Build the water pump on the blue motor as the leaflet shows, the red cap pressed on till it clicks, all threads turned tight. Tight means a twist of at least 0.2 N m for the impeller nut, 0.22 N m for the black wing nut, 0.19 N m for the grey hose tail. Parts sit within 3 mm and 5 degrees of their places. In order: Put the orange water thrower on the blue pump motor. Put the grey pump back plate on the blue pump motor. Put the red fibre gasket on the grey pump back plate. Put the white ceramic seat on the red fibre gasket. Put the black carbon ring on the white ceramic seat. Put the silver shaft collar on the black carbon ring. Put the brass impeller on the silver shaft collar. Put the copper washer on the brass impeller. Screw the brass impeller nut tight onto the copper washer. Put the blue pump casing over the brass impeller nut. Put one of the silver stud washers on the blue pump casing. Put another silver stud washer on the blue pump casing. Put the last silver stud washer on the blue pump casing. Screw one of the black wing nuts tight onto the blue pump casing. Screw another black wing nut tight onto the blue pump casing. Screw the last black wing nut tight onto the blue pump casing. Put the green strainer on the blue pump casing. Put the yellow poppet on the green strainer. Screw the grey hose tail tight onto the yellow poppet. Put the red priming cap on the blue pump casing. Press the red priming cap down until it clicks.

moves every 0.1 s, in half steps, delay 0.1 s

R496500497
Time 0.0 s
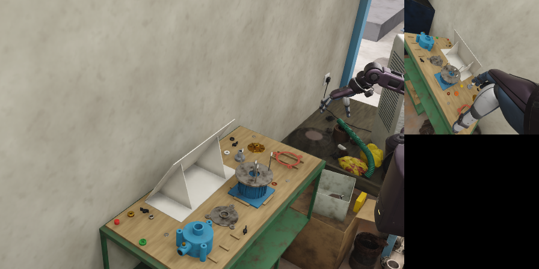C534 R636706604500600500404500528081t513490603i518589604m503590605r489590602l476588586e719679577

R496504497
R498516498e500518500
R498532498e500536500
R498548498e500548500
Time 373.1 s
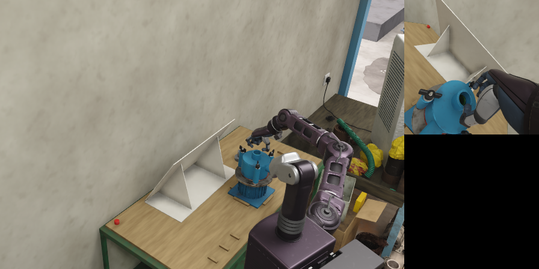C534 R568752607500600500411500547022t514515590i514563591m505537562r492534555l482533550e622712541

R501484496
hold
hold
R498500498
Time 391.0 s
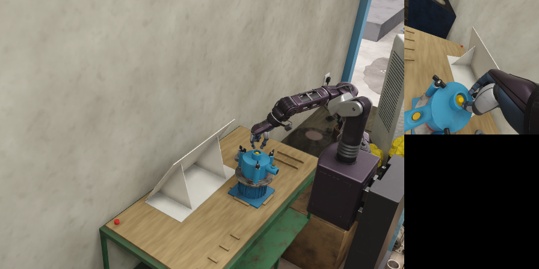C534 R568748607500600500400500495008t513524605i513554605m505536562r491534555l482533550e653703635

hold
hold
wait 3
R498502500
hold
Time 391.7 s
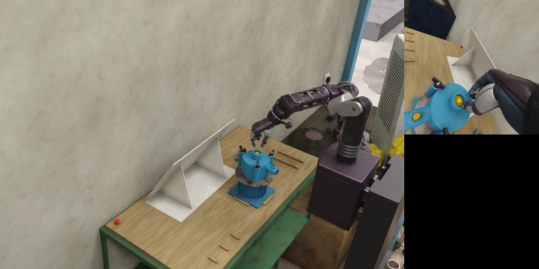C534 R568747607500600500400500495008t513524605i513554605m505536562r491534555l482533550e653702634

hold
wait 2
Rt500496500i500505501m500500504
Rt499486501i500517502m499504519
Rt500474501i504527501m498524537
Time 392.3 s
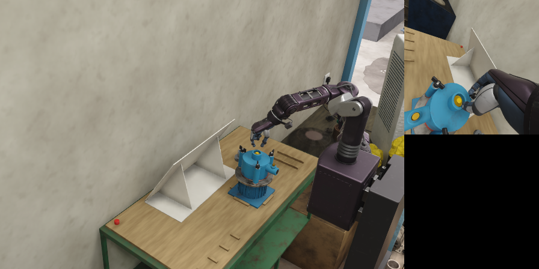C534 R568747607500600500400500495012t513522605i513558606m505536565r491534555l482533550e653702634

Rt500471498i504526498m499544536
Rt500479497i506517497m501546522
Rm502531506
Rt500496499m501514500
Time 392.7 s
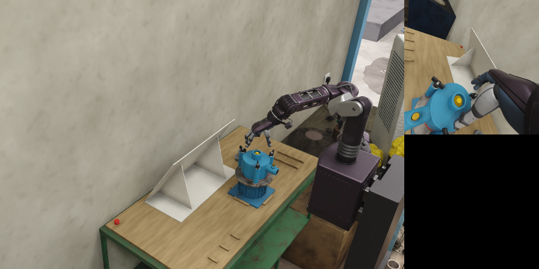C534 R568747607500600500400500495079t512492604i518586605m504581606r491534555l482533550e653702634

Ri501502499
R500498500t500505501i501495500m500495499
R496492520t500511501i501488501m500489500
R493484546t500514501i500488500m500488500
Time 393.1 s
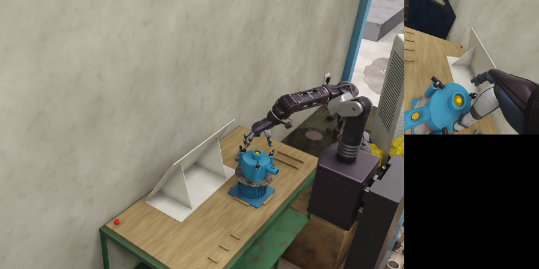C534 R568747608500600500400500495079t513493604i520584606m505585605r491534555l482533550e653702634

R488478573t500512500i500489500m500488500
R486470595t500511500i500489500m500488500e506500499
R484466607t500512500i500488500m500488500e498496500
R484464609t500503500i500499500m500499500e490494500
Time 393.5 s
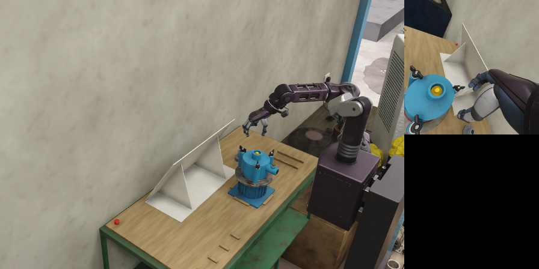C534 R565742624500600499400500495048t513509605i520568606m505570605r491534555l482533550e654703634

R484468609t500508499i500498499m500498499r500500499l500500499
R484478607t500503500i500497500m500496500r500500501l500499500
R485508599502502500500t500503500r500500501
R488544583i500499500m501500500l500500501
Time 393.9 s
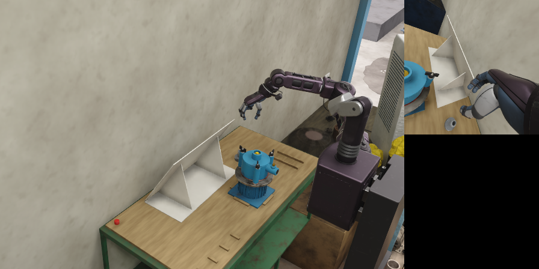C534 R562737646500600499400500495036t513516604i520564605m505565605r491534555l482533550e650702635

R491578559t500506499i500497499m500498499r500500499l500500499
R495602540t500499500i500499500m500499500r501500500l500501500
R497614528t500503500i500498500m500497500r500500499e491542506
R498612524t500498500i500501500m500499500r500500501e489540504
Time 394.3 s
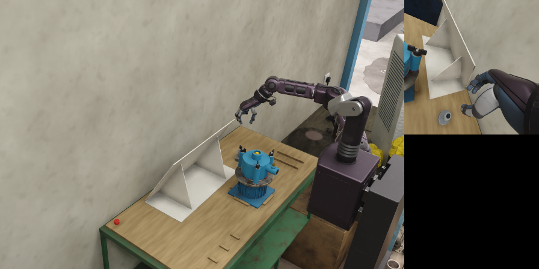C534 R560753658500600499400500496032t513518604i520562605m505563605r492534555l482533550e645709636

R496612522t500499500e481546505
R496610522i500501500e477554504
R496598520502500500500l500499500e475546501
R497584516
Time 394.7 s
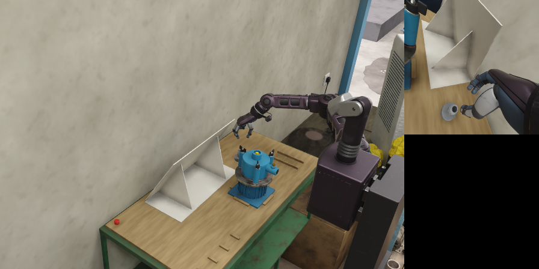C534 R560776663500600499400500496032t512517604i520562605m505562605r492534556l482533550e641718637

R498564512r500500499
R499546508
R499522504
hold
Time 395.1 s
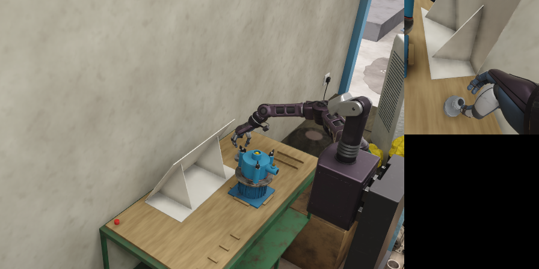C534 R559788666500600500400500496033t512517604i520562605m505562605r492534555l482532550e637725637

hold
R501498496
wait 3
R501496496
hold
hold
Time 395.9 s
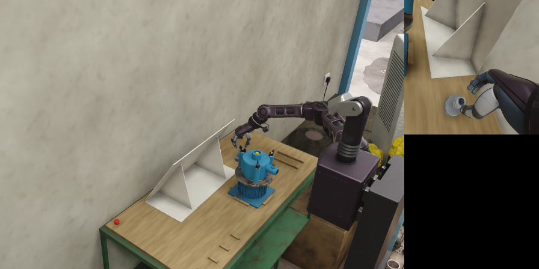C534 R559788666500600500400500496033t512517604i520562605m505562605r492534555l482532550e637726637

hold
R502522498
R502544500
R500550500
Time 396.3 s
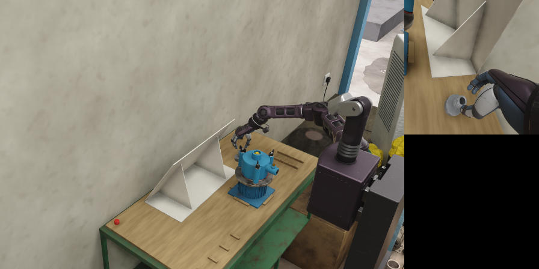C534 R560791666500600500400500496033t512517604i520562605m505562605r492534555l482532550e637726637

R498538498
R500524498
R500512498t500505500i500496500m500496500
hold
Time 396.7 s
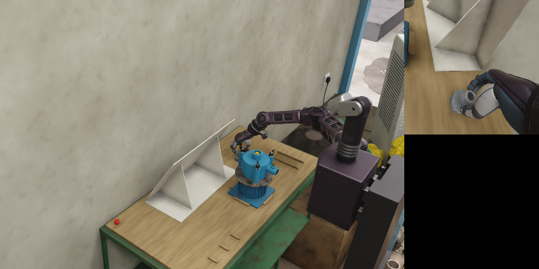C534 R559798667500600500400500496032t512517604i520562605m505562605r492534555l482532550e635731636

R499500496i500496500m500496500
R501500496t500504500i500496500m500496500
Rt500504500i500496500m500496500
Rt500504500i500496500m500496500
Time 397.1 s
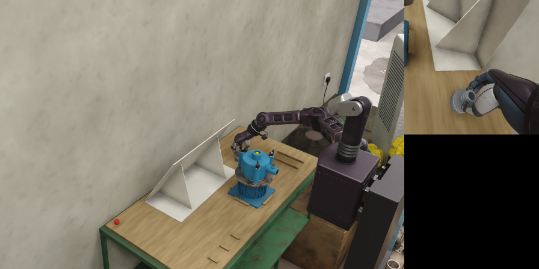C534 R559799666500600500400500496021t513523604i520557605m505556605r492534555l482532550e634732636

Rt500499500i500500501m500496500
Rt500504499i500499500m500499500
Rt501511497i499496499m500497499r500500498l501501498
Rm500497498
Rt501508498m500497498r500500497l501500498
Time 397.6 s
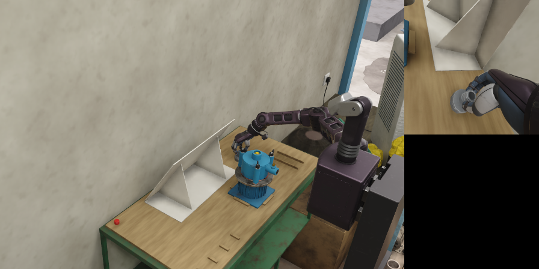C534 R559799666500600500400500496018t513524604i520555606m505554605r492534554l482533549e635732636

Rt501508497m500496498l500500498
Rt501509498r500500498
Rt501510497i499494498m500495498r500500498l500500498
R501486496r500500498
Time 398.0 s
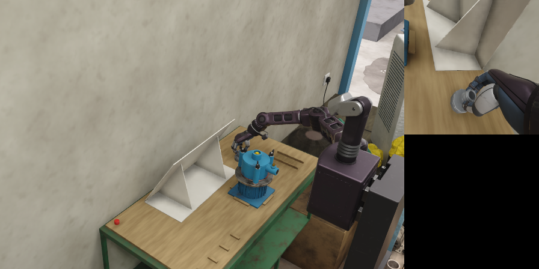C534 R559799666500600500400500496017t513525604i520555605m505554605r492534552l482533547e635732636

R501464496t501511497m500494498r500500498l500501498
R500436490500496500500r500500498
R501412484500492500500r500501498l500501498e524450504
R502398476500490500500e523442506
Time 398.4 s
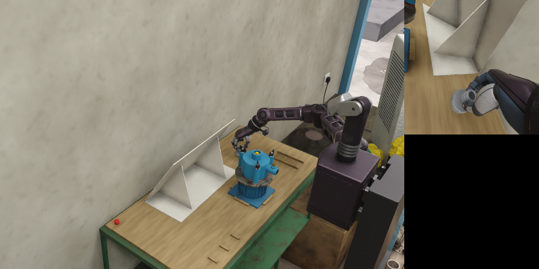C534 R559791666500600500400500494017t513525604i520555605m505554605r492533549l482534544e636729636

R503390472500488500500t500512497r500501499l500501499
R504392468500486500500t501513496i499494498r500501499l500501499
R504392468500484500500t501514496i499493498m499493498
R503394464500482500500r500501499
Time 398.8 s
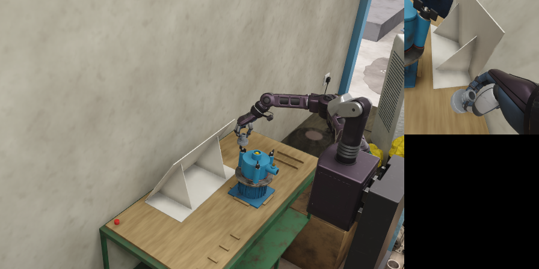C534 R560769660500600500401500486017t513525604i520555605m505554605r492535548l482535543e641718637

R504396456498478498500e509458496
R504408444498472500500e509462496
R505426430500466500500
R506448424500464500500
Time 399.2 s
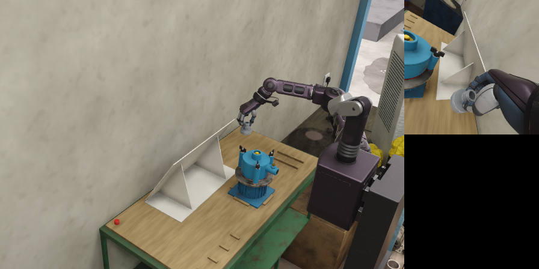C534 R561750651500600500405500469016t513525604i520555605m504553605r492536547l482535543e643710636

R509464422500462500500
R509478422498462500500
R507486420498460500500
R507490420498460498500
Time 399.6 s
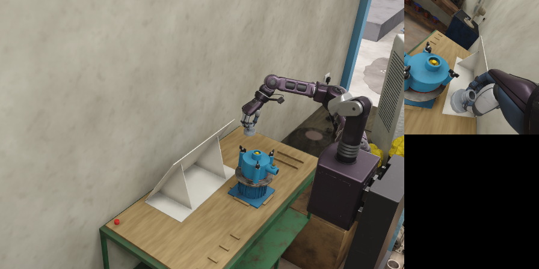C534 R563743636499600500416500446016t513525604i520555605m504553605r492536547l482535543e645707636

R507490420500460498500e490490498
R507490422500462500500
R506490424500462500500
R507492430498466500500
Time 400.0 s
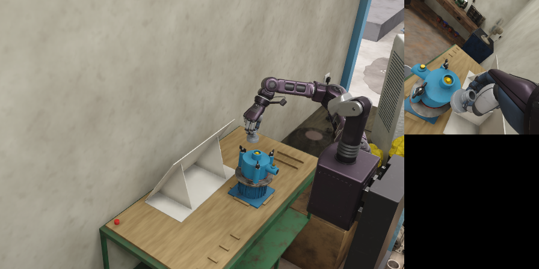C534 R564741621500600501434500425016t513525604i520555605m504553605r492536547l482535543e643706636

R506494438498470500500
R505496450500476500500
R503496460500480500500
R503496474500488500500
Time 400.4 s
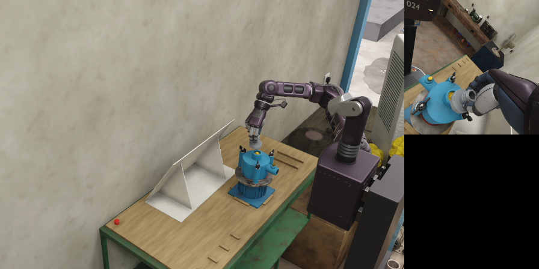C534 R565741610500600501450501413016t513525604i520555605m504553605r492536547l482535543e639706636

R501498486
hold
R500500498
hold
Rt500513496m501494497r499501500
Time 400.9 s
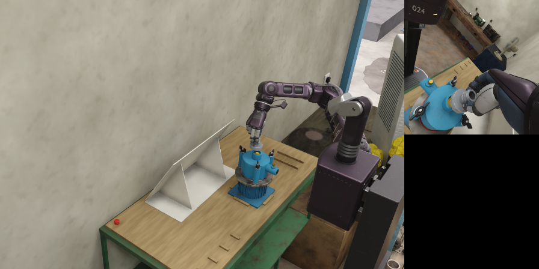C534 R565740607500600500453500412016t513525604i520555605m504553605r492536547l482535543e638706636

hold
R503502494
R512508492500500502500
R514514490499500504500t501511497i499495499
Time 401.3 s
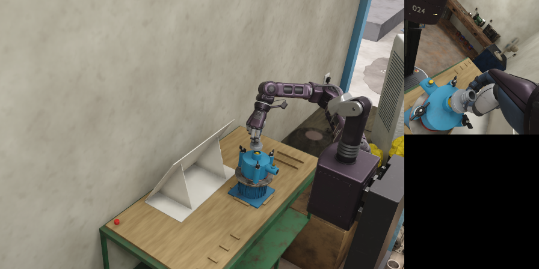C534 R566741607500600500453500412016t512525604i520555605m505554605r491536547l482535543e639706636

R509516494t501509498i499496499m500495498
R503516496
R501520496
R499520496e504502501
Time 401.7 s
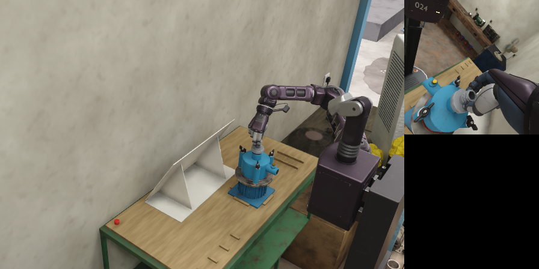C534 R567744607498600500453499412017t512525604i520555605m506554605r491536547l482535543e641708636

R500516498
R500506498
hold
hold
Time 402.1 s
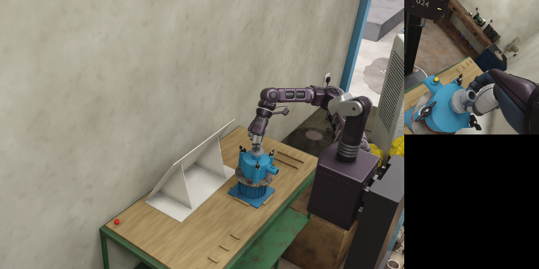C534 R568747607498600500453499412017t512525604i520555605m506554605r491536547l482535543e642708636

R499500496502546498500t502511497
R501500496502592498500i499495499
R503498496502614500500t502511497i499494499m499494498
R505498497500610502500t504514496i499492498m499493498e549476491
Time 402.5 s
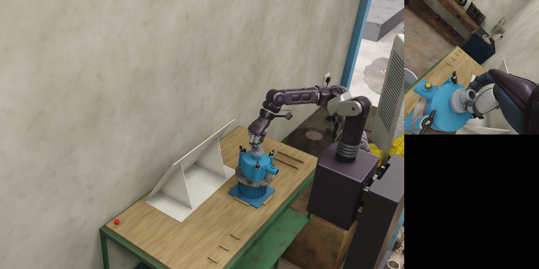C534 R567747607499600502423501436016t510526604i520555605m506554604r491536547l482535543e647707636

R503498496500610502500t505514495i499491497m499492496
R501498494500610502500
R501498494502610500500t506514495
R501498494502614500500m500493497e441446489
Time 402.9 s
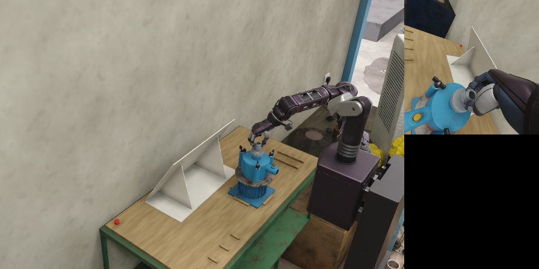C534 R568747607500600501400500506015t510527604i520555605m505553604r491536547l482535543e652702635

R499498494502620500500e414408470
R499498494502620500500e397376444
R499498494502620498500e388364416
R499498496502618498500t506513496e388370390
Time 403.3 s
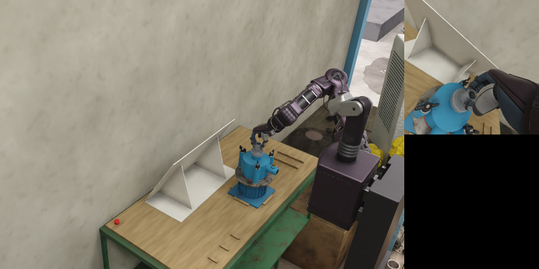C534 R568747606500600501436500576015t511527604i520555605m505553604r491536547l482535543e637686629

R498496498502564498500t503506498i499496499m500497499e440406409
R500496500502476500500t500499500i500501500m500501500e521462473
R500496500500406500500t500498500i500503500m500502500e588534551
R500498500500382500500m500502500e615598593
